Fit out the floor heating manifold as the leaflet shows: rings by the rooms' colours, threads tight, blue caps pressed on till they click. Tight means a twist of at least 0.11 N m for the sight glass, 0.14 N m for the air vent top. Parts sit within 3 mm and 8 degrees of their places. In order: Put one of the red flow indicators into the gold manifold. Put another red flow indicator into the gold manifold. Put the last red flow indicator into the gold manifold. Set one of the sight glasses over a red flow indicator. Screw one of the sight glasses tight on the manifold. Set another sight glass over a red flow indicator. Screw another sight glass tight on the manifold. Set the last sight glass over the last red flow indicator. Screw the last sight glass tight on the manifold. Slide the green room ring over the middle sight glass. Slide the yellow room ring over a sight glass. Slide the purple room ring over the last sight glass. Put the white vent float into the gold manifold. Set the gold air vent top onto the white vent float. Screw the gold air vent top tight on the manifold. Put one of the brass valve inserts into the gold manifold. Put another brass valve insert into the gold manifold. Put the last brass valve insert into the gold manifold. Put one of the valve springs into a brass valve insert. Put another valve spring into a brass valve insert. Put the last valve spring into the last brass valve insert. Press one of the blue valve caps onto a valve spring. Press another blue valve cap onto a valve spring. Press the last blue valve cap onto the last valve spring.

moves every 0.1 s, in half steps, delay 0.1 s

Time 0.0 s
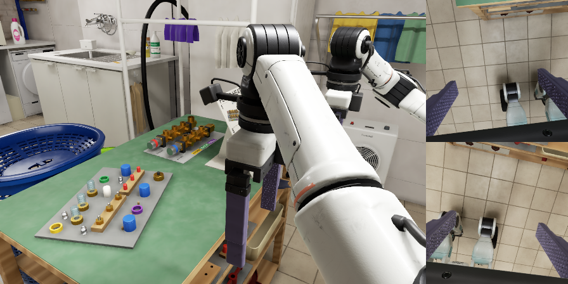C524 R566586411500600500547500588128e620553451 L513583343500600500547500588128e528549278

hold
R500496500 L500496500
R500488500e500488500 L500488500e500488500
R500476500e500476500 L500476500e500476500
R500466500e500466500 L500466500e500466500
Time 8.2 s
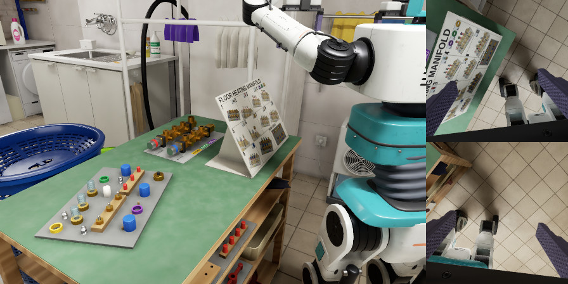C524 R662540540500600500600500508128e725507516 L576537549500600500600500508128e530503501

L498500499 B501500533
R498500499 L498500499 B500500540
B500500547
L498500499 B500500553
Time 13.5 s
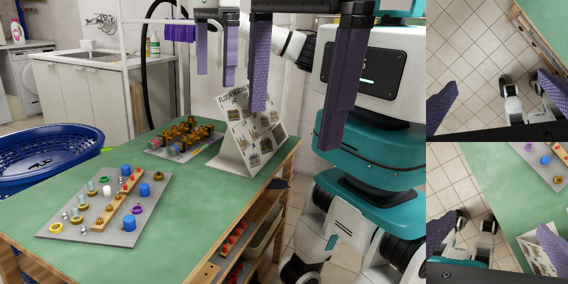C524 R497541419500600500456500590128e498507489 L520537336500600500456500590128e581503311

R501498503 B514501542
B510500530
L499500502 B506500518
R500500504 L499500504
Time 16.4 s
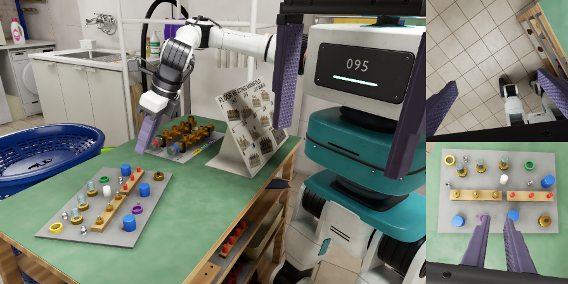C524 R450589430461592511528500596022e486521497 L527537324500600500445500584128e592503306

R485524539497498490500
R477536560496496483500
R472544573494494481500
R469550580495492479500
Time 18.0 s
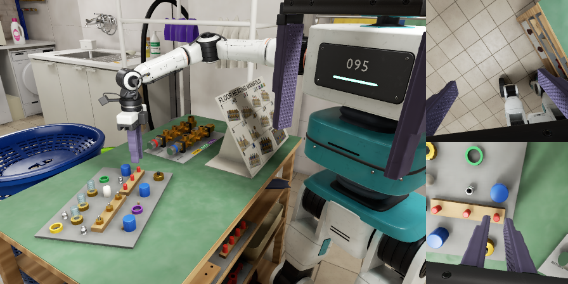C524 R434619474500600500516500599022e494534515 L527537324500600500445500584128e592503306

R501512498
R501526496e494500493
R503536499
R500538500
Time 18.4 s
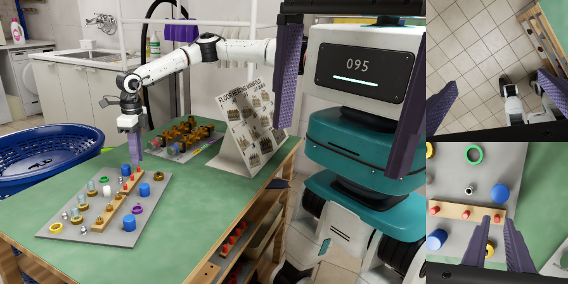C524 R434622474500600500516500599022e494534514 L527537324500600500445500584128e592503306

R499532502
R500522500
R501512498
R500504500
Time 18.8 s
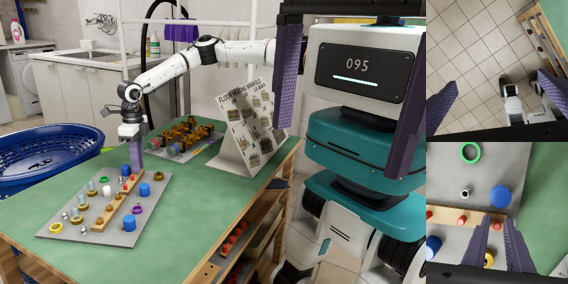C524 R434629474500600500516500599022e493535513 L527537324500600500445500584128e592503306

hold
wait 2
R500500500500500500486
hold
hold
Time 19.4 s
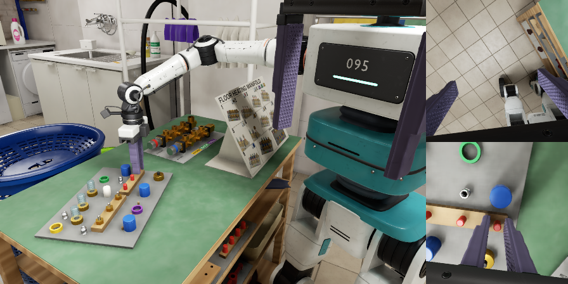C524 R434630474500600500516500599022e493536513 L527537324500600500445500584128e592503306

hold
R500496500
R500474500
R499450502500500500497
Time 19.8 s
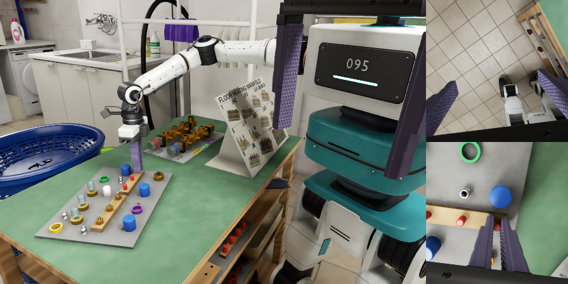C524 R434629474500600500516500599011e493536513 L527537324500600500445500584128e592503306

R504432517500504500500
R509426540500510500500
R513440567501516498500
R518462593501520498500
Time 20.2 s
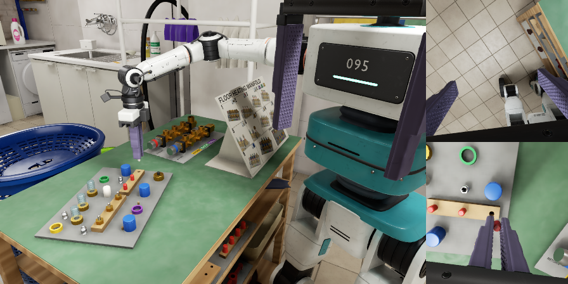C524 R435616478499600500519500598011e497533519 L527537324500600500445500584128e592503306

R520476604500524500500
R522480605500524500500
R520482604501524498500
R520484606501524498500
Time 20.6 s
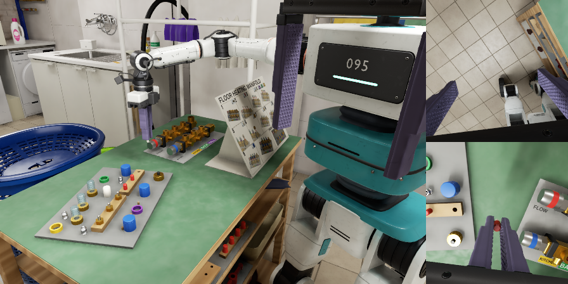C524 R440609499499600500536501593011e508533530 L527537324500600500445500584128e592503306

R522486607501524498500
R520486606500524500500e542512525
R520490604502524501500e537516521
R520496600503524499500
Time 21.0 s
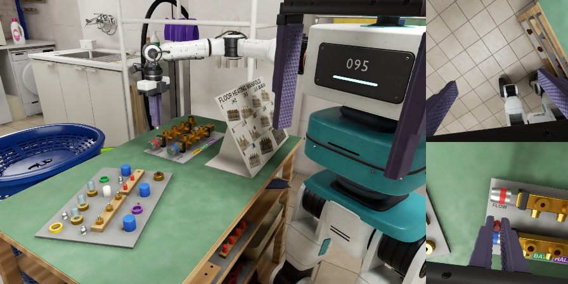C524 R445605523500600499552501585011e518535538 L527537324500600500445500584128e592503306

R516506581501520498500
R512512558500514500500
R506508530
hold
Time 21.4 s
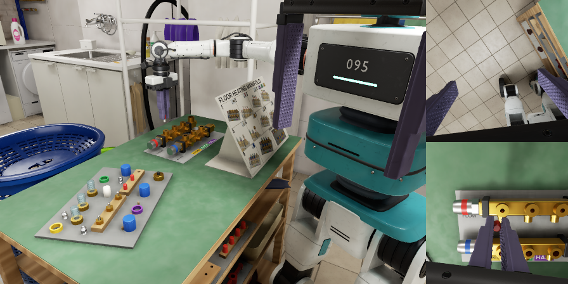C524 R449606541500600499565501576011e523536540 L527537324500600500445500584128e592503306

hold
hold
R500516500
R499530502
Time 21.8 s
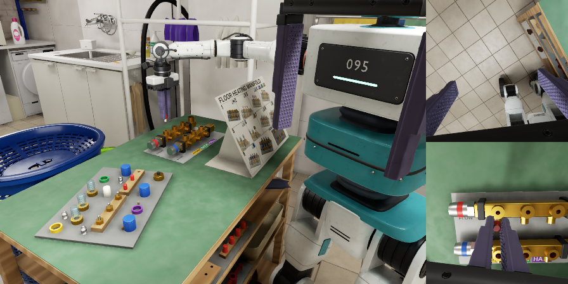C524 R449606542500600500565500576011e524536540 L527537324500600500445500584128e592503306

R499536504
R499532502
R500518500
hold
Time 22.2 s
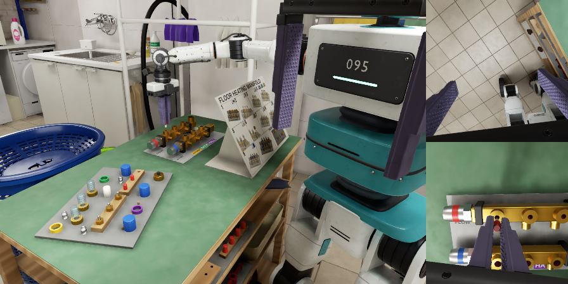C524 R449613542500600500565500576011e523536540 L527537324500600500445500584128e592503306

R500500500
hold
R500502500
R500508500
R502514501
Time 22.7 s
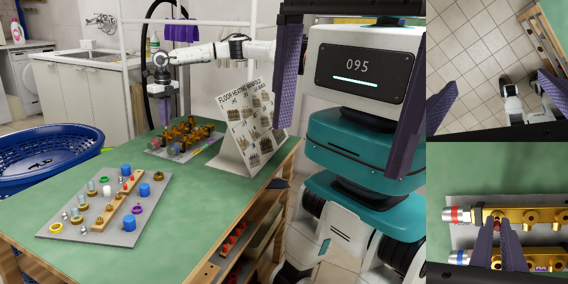C524 R449614542500600500565500576011e523536540 L527537324500600500445500584128e592503306

R500518500
R500518500
R500516500
R500514500
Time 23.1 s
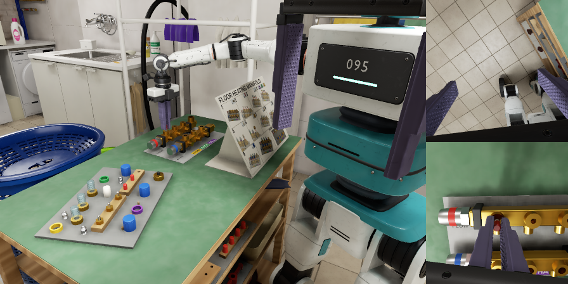C524 R449618542500600500565500576011e522536540 L527537324500600500445500584128e592503306

R500508500
hold
hold
R500500500500500500511
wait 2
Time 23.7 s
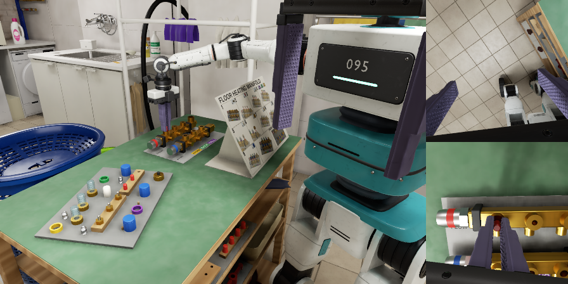C524 R449620542500600500565500576011e522536539 L527537324500600500445500584128e592503306

hold
hold
hold
R500488500
R500466500
